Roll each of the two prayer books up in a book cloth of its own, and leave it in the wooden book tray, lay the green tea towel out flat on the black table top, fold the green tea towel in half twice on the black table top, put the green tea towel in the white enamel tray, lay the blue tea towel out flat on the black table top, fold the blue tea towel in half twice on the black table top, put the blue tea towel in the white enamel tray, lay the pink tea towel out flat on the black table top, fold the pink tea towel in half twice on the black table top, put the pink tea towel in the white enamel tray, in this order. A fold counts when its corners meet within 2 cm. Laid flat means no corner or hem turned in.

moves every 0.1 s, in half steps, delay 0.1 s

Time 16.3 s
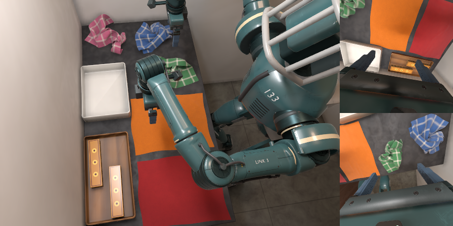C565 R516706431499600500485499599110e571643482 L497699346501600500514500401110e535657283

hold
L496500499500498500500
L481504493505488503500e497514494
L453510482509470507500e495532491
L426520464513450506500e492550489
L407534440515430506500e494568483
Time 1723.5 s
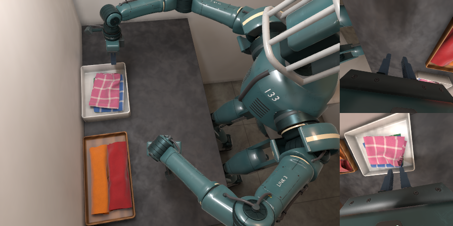C565 R455729413492598481484518597018e526685456 L512733319514595528401514501030e552649254

R486512516508508503514
R481516523511512505500e497496496
R477518527511514507508e493494495
R472520530513516506500
R472522530513516506507
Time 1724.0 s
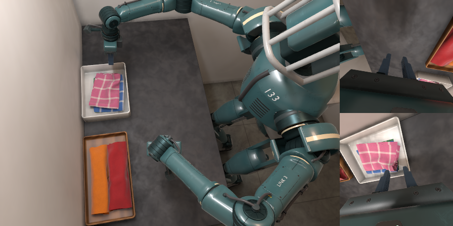C565 R450734419487599492495507600040e525684454 L512733319514595528401514501030e552649254

R474524528511514509500
R475526526511514509503
R478526519509510505500
R484528512505506503500
R489530506
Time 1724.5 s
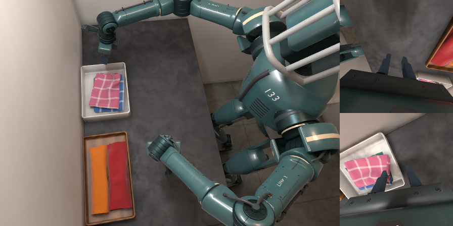C565 R444740425481598502505499600050e524686451 L512733319514595528401514501030e552649254

R494534501
R494536499
R496540499
R496538499
R496536499
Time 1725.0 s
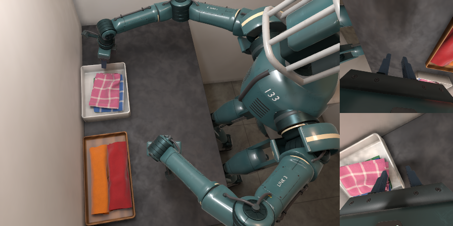C565 R442751425481598502506499600050e523691448 L512733319514595528401514501030e552649254

R496530501
R498522500
R500512500
hold
hold
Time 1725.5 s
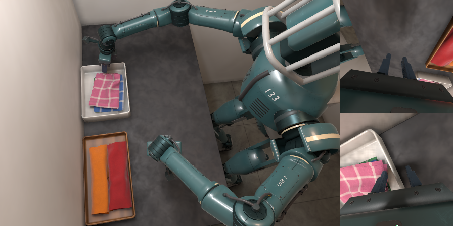C565 R441756425481598502506499600050e523693446 L512733319514595528401514501030e552649254

hold
R498502500500504500500
R496506501500512500500
R496508501500514498500
R496510501498514498500
R496510501498512498500
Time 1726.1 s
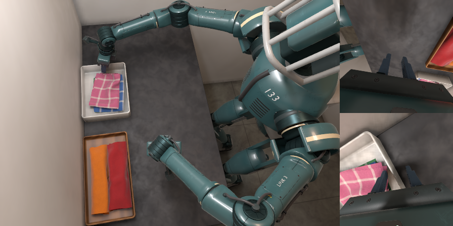C565 R441757425482598503514499599050e522694444 L512733319514595528401514501030e552649254

R498510500
R500510500500502500500
R500510500
R500508500
R500508500
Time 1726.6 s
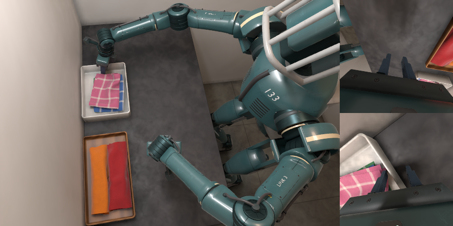C565 R440760425482598503518500598050e522695442 L512733319514595528401514501030e552649254

R500508500
R500508500
R500508500
R500508498
R500508500
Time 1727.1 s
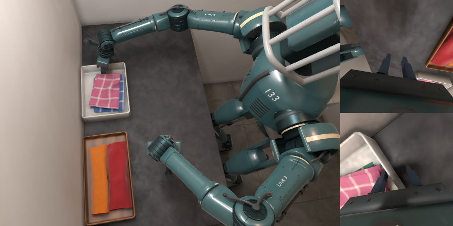C565 R440762425482598503518500598050e522696441 L512733319514595528401514501030e552649254

R500500500
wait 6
R500502500
hold
R500504500
hold
hold
